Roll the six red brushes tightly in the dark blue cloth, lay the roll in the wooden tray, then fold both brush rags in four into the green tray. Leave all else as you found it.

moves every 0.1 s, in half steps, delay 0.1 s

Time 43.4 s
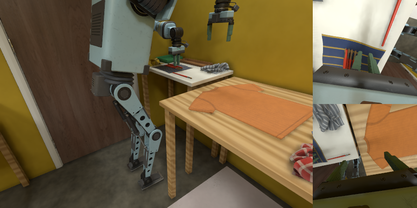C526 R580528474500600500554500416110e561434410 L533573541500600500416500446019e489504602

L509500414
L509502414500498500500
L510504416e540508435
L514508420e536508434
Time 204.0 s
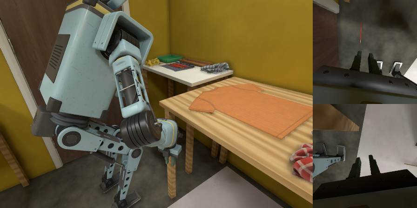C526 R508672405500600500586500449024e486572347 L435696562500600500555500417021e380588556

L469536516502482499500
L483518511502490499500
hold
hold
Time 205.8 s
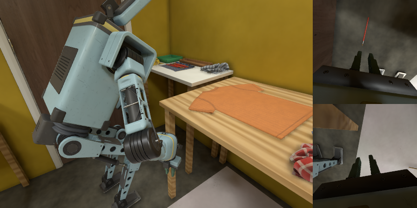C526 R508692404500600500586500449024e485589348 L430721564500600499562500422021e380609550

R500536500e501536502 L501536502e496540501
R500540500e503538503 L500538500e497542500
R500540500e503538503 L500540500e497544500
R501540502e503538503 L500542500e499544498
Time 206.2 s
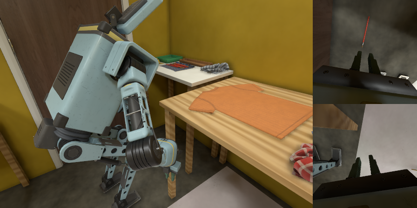C526 R508701404500600500586500449024e486597349 L430730564500600499562500422021e379619550

R500540500498500501500e504538502 L498540501e497544500
R500538500e504536502 L500538500e494544500
R500538500500500500500e504536499 L500536500e493544501
R500540500e503536500 L500540500e496544501
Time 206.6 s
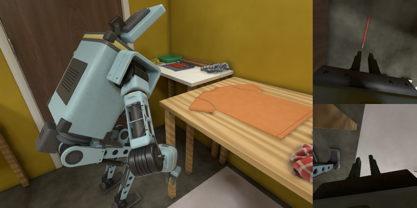C526 R508710404500600500586500449024e487608349 L430740564500600499562499422021e378631549

R500540500e503536500 L500540500e496544501
R500538500e503536500 L502538499e496544501
R500540500e503536500 L500540500e496546501
R501540502e504536502 L501538502e496544501
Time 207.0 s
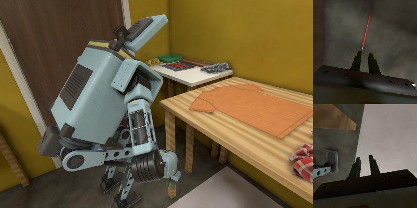C526 R508719404500600500586500449024e487616349 L430749564500600499562500422021e377641550

R503538500e504536502 L501536502e496544501
R503538500e503536500 L501538502e496544501
R500538500e503534500 L500538500e496544501
R500538500e503534500 L503538500e496544498
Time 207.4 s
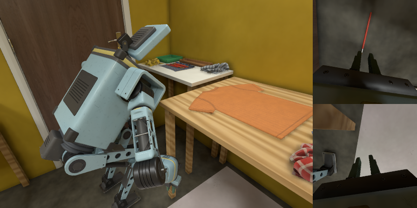C526 R508727404500600500586500449024e488622350 L430756564500600499562500422021e376648550

R501538502e503534500 L501538502e497544497
R501536502502500499500e501534502 L503536500e496542495
R501530502e502528499 L504528502502500499500e493540498
R500522500e503522497 L501520502e492532496
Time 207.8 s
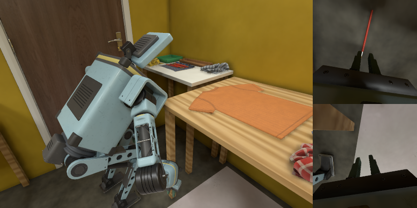C526 R508735404500600500586500449024e489630350 L431764564500600499562500422021e376657549

R500514500e500514500 L498514501e495520494
R504504502 L500508497e507500502
Le507502505
hold
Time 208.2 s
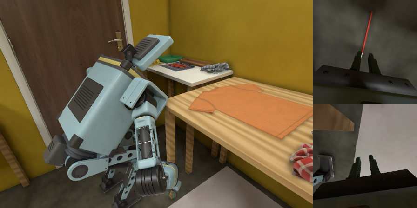C526 R509736405500600501586500449024e489631350 L431765564500600500562500422021e375659549

hold
hold
R500498500 L500498500e501500492
R501486502e494488500 L501486502e498496473
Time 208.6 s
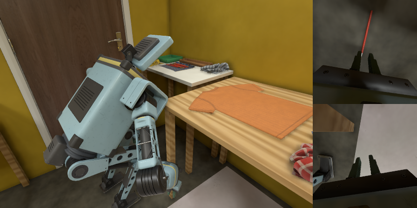C526 R509736405500600500586500449024e489631350 L431765565500600500562500422021e375660549

R501474502e492480499 L501474502e501490460
R500474500e492478499 L500474500e503488461
R499486498 L499488498e504496465
Le504504476
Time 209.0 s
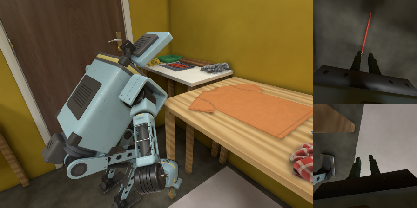C526 R509731405500600501586500449024e488627350 L431761565500600500562500422021e375658541

R500502500 L499502498
hold
hold
L497514500
L494528500
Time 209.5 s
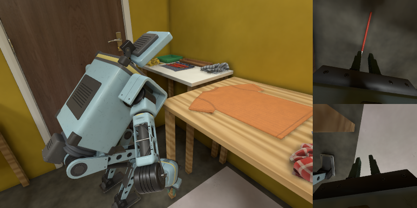C526 R509732405500600500586500449024e488628350 L431761564500600500562500422021e375658539

L493544498
L490554498
L489560496
L490558498500498500500
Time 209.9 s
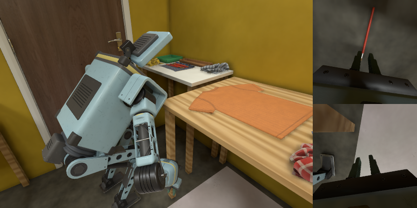C526 R509732405500600500586500449024e488628350 L429771564500600500562500422021e384661538

L493546498
L494530500
L496520501
L499516498
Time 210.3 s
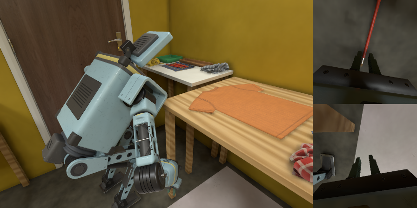C526 R509732405500600500586500449024e488628350 L428780564500600500563500422021e391662538

L500512500
L500510500
hold
hold
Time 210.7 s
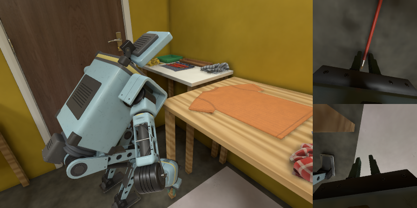C526 R509732405500600500586500449024e488628350 L427783564500600500563500422021e395662539

hold
L498502501
hold
L502502499
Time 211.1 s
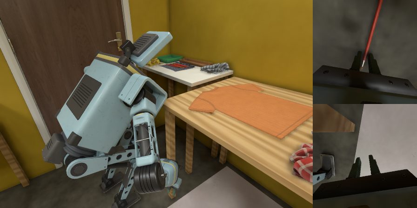C526 R509732405500600500586500449024e488628350 L427783564500600500563500422021e396662539

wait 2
L498500501
hold
L498502501
hold
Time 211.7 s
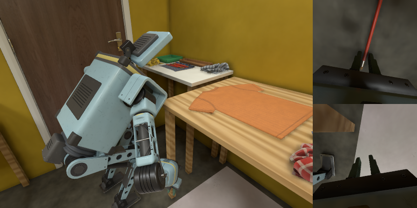C526 R509732405500600500586500449024e488628350 L427784564500600500563500422021e397662539

L502502499
hold
hold
L500502500
L500504500
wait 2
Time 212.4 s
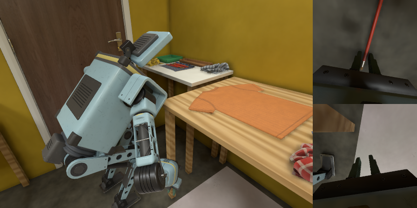C526 R509732405500600501586500449024e488628350 L427784564500600500563500422021e397662539

L502502499
L502500499
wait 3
L500500500500500500495
hold
hold
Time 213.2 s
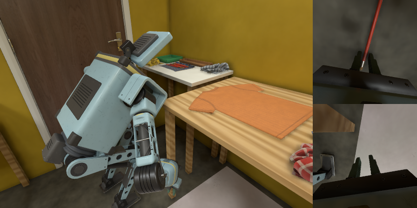C526 R509732405500600500586500449024e488628350 L428784564500600500563500422020e397662539

L500500500500500500495
hold
L500500500500500500497
hold
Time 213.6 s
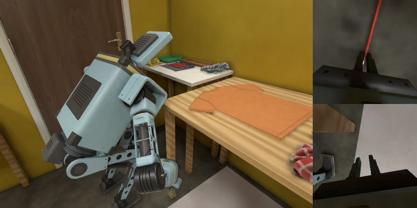C526 R509732405500600500586500449024e488628350 L428784564500600500563500422011e397662539

L500500500500500500497
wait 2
L502484499
L506466498
L507446496
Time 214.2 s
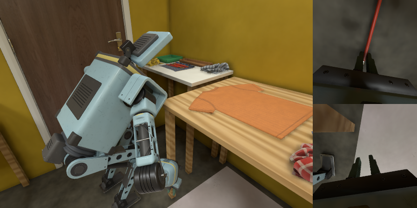C526 R509732405500600500586500449024e488628350 L428781563500600500563500422010e395662538

L512432495
L510426494
L512428495
L510442497
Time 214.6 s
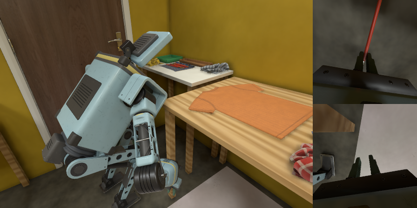C526 R509732405500600501586500449024e488628350 L430766562500600500563500422010e380660537

L507458496
L503478497
hold
hold
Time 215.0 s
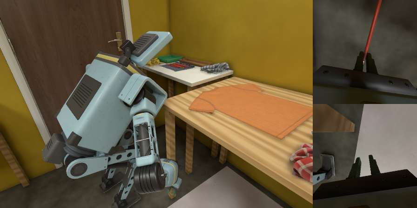C526 R509732405500600500586500449024e488628350 L431759562500600500563500422010e374658537

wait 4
L503502500
hold
hold
hold
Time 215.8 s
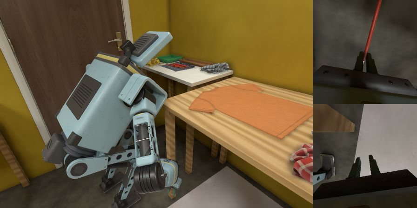C526 R509732405500600500586500449024e488628350 L432759562500600500563500422010e374658538

R500498500 L500498500
R500494500e497494500 L500494500e500492503
R500488500e497488500 L500486500e500486500
R500480500e497482500 L501480502e502480496
R500474500e496476498 L500474500e502474493
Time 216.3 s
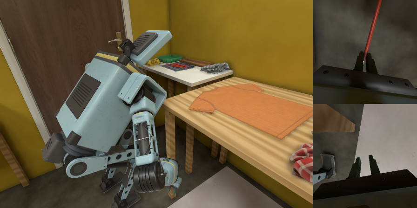C526 R509730405500600501586500449024e487626350 L432757562500600500563500422010e374657538

R501468502e496470498 L501466502e502466493
R501462502502500499500e496466498 L500462500502500499500e502462493
R501456502e496460495 L500456500e500458494
R500450500e498458494 L500450500e499456496
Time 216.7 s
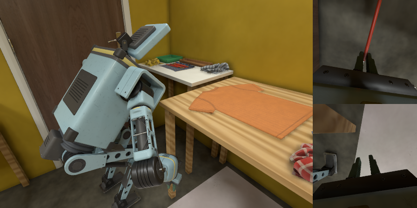C526 R509722405501600501586500449024e487620349 L432749562501600501563500422010e374650536

R500450500e499458496 L501450502e500456494
R500456500e497460497 L501456502e503458495
R500462500e497464500 L500462500e505458496
R500458500e496464498 L500458500e503458495
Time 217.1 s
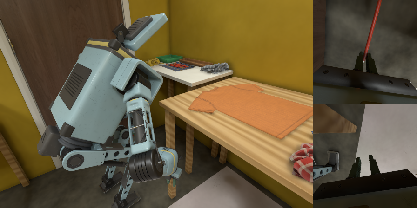C526 R509711405501600501586500449024e486611348 L432738562501600501563500422010e374640535

R500460500e494464500 L500460500e503458495
R500462500e496464501 L500462500e505458496
R500460500e497464500 L500460500e505458496
R501458502e499462498 L500458500e502458496
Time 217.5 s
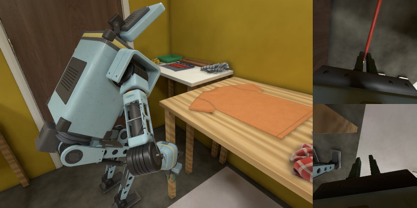C526 R509702405501600501586500449024e485603348 L433729562501600501563500422010e375631534

R500460500e497464500 L500462500e503460497
R500464500e497466500 L500464500e505462496
R500460500e499464498 L502460499e502460496
R500460500e499462498 L500460500e500460497
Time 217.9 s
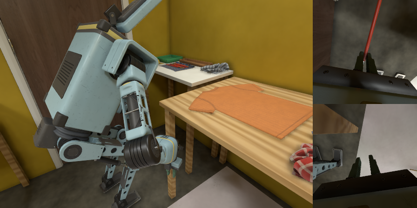C526 R510693406501600501586500449024e485594348 L433720562501600501563500422010e376622533

R499460498e499462498 L500460500e502460496
R500460500e499462498 L500458500e500460497
R500458500e499462498 L500458500e500460497
R500462500e499464498 L500462500e503462497
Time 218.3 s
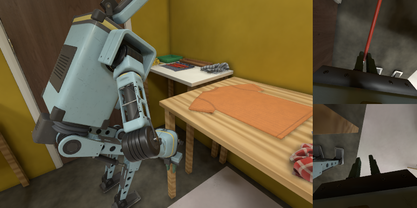C526 R510684406501600501586500449024e484586347 L433711562501600501563500422010e376613533

R500458500e500462497 L500460500e500462497
R501458502e500462497 L500458500e499462498
R501462502e499464498 L498460501e499462498
R500464500e499466498 L500462500e502462499
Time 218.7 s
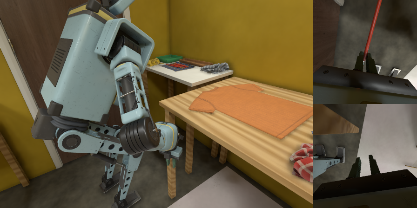C526 R510675406501600501586500449024e484578347 L433702562501600501563500422010e376604532

R500458500e500462497 L501460502e500462497
R500458500e500462497 L501460502e500462497
R500458500e500462497 L500458500e499462498
R500462500e499464498 L499460498e499462498
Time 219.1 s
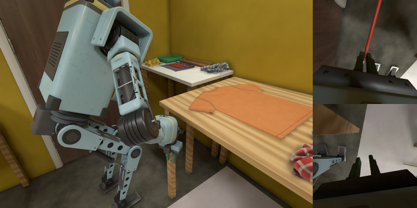C526 R510666406501600501586500449024e484570347 L433693563501600501563500422010e376596532

R500460500e500462500 L500460500e500462497
R500460500e500462497 L501460502e502460499
R501460502e502462499 L501460502e502460499
R503458503e500462500 L501458502e502460499
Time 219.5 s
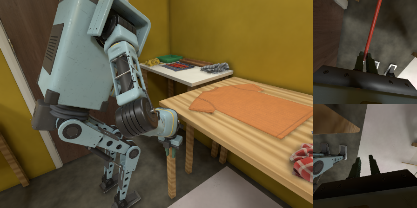C526 R509658405501600501586500449024e484561346 L433684563501600501563500422010e376588531

R507458505e500462500 L501462502e503460497
R507458505e500462500 L501462502e503460497
R507458505e500462500 L502462499e502458496
R509456505e500460500 L502460499e505456496
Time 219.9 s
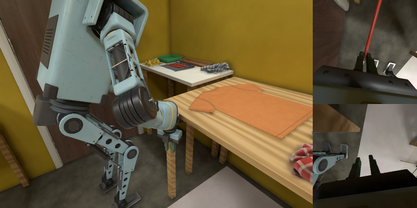C526 R509649405500600501586500449024e484553346 L433675563501600501563500422010e376579531

R509456505e500460500 L500460500500500500500e505456496
R509458505e500460500 L500462503e506454495
R508460504e498462501 L498466501e509454495
R507466505e495466504 L499470498e513454494
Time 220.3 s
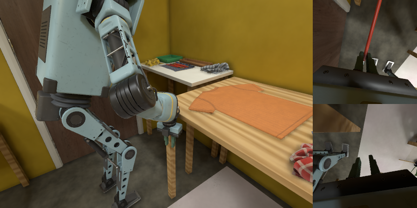C526 R510638406501600501586500449024e484542346 L433665563501600501563500422010e378566530

R499476498e493470504 L497476497e518454493
R495482497e494478502 L496482495498500501500e515466496
R493490495e498486501 L493490495e506482495
R493496495e502494499 L493498495
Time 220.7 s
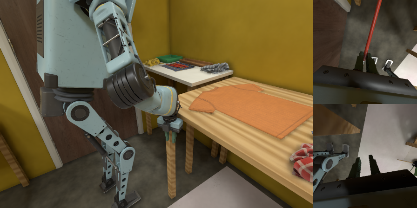C526 R510635406501600501586499449024e482538347 L432662562500600500563500422010e381559529

R497496497498500501500e502498499
hold
L503496503500500500500
hold
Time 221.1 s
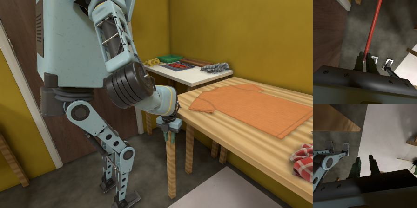C526 R509634405500600500586500449024e482537346 L431662561500600500563500422010e381559528

hold
R499498498 L507492499500506500500
R496496495500504500500 L515482496500512500500
R491492492500508500500 L522472492502522499500
R484488487500510500500 L528464487500532500500
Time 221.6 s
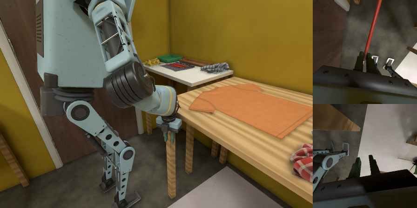C526 R508634404500600500585500448024e482537346 L433660561500600500559500419010e380559528

R482484484502512499500 L531458484500536500500
R483480483502512496500 L532456486500536500500
R482486484500512497500 L531460484500536500500
R486488486500512500500 L534458485500536500500
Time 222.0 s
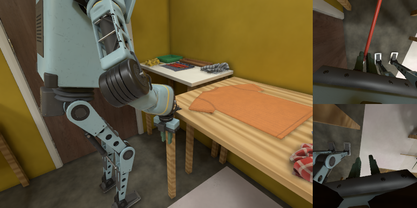C526 R504631401500600500581501441024e479534343 L439652558500600500537500407010e378558530

R488486486500512500500 L535456486500538500500
R488482486500512500500 L535458486500538500500
R490468485500504500500 L537454485499536498500
R494450484500494500500 L543448482499536498500
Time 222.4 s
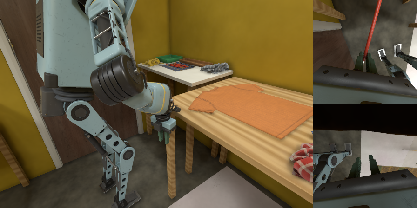C526 R501627398500600500575500434024e477529338 L448641554500600500505500400010e379557533

R501438483500488500500 L547444481500536500500
R506434482500486500500 L547446481500536500500
R508430485500486500500 L548444483500538500500
R508430485500486500500 L548446483500538500500
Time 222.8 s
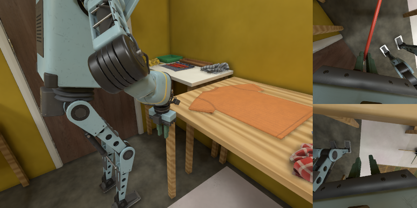C526 R502613394500600500580500441024e484515331 L458629550500600500477500403010e384555537

R508430485500486500500 L549446480500536500500
R508428485500486500500 L549444480498536501500
R509432495500486500500 L547442484498536501500
R508438506499484498500e508462494 L542440485500536500500
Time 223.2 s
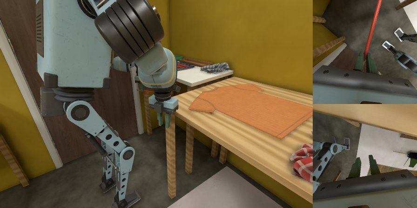C526 R503599391500600501586500448024e491501328 L467619546500600500454500411010e391553539

R510442528499482498500e505496503 L535438486500532500500
R510450559500478500500e550504526 L528436490500528500500
R511462569500478500500e587494545 L520444493500522500500
R509476555498484501500e573496540 L514456498499514498500
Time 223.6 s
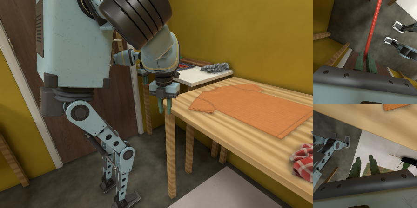C526 R505587398500600501592500461024e496498330 L475605543500600501433500425010e398550543

R505484540500490500500e536514527 L509470498498510501500
R504484539500490500500e514534517 L506470498500510500500
R505480543500488500500e500556518 L509464498500512500500
R508478553500486500500 L512460498500514500500
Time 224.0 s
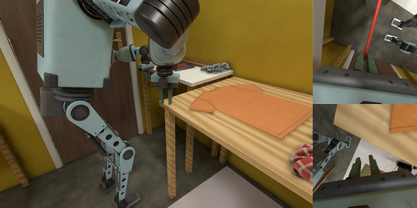C526 R507582409500600500596500471024e506500337 L477597542500600500426500433010e400548545

R509476560501484502500 L513458497500516500500
R508472569503482500500 L513452497500518500500
R509468579502478499500 L516442494500520500500
R511466588500476500500 L515438496498522501500e526468531
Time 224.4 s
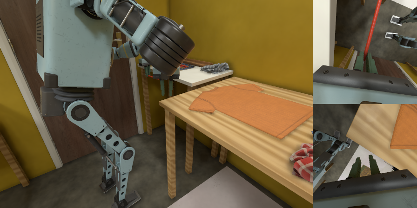C526 R509576424500600500599500484024e507523349 L480586541500600500417500444010e405544549

R513468591500476500500 L513442497498520501500e522458539
R513472591502476499500e545538603 L508454501500514500500e515462534
R513476591500478497500e561504600 L506464500500508500500e511472522
R513478591500478500500e565486599 L503470500500504500500e509480516
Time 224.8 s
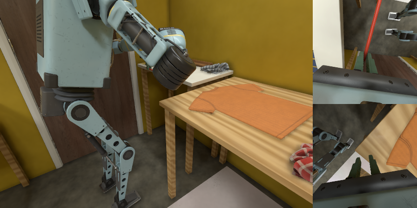C526 R511570444500600500600500503024e517532372 L483574541500600500411500455010e409536556

R515478592500476500500e560476596 L504472502500502500500e509480516
R513478593500476500500e556466594 L503474500498504501500e507478518
R513478593502478499500e550458591 L503472500499504498500e507478518
R515480592503478500500e543450589 L503472500499504498500e506478516
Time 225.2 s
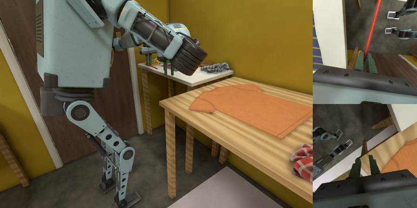C526 R514566461500600499598500518024e527528388 L483569541499600500410500457010e411533558

R513480591501476502500e531456589 L501472502500504500500e507478515
R511480582500478500500e514474579 L503474503e507478515
R507486565502484499500 L501482502500502500500e505482512
R505492537502490499500 L500488500e502486509
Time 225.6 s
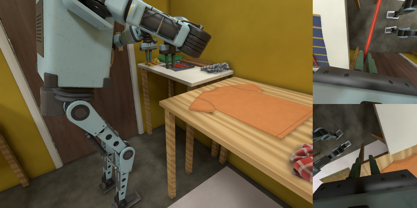C526 R517562481500600500594501535024e534519407 L484563541500600500409500459010e412528562

R503494516
L502498499
hold
hold
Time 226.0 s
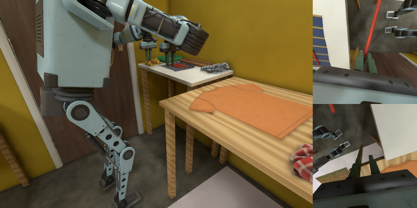C526 R518561486500600500592500539024e534518412 L484561541500600500408500460010e412526563

hold
hold
B507501500
B518502500
B531504500
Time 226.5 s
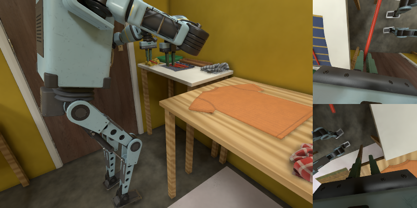C526 R518561487501600501592499539024e536518414 L485560542500600501408501460010e415526565

B542505499
B551506499
B558507500
B561507500
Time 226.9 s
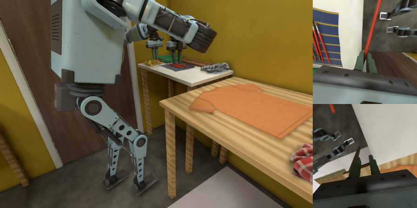C526 R530561499500600500592500539024e546518425 L497561554500600500408500460010e425526576

B561507499
B559507499
B554507500
B547506500
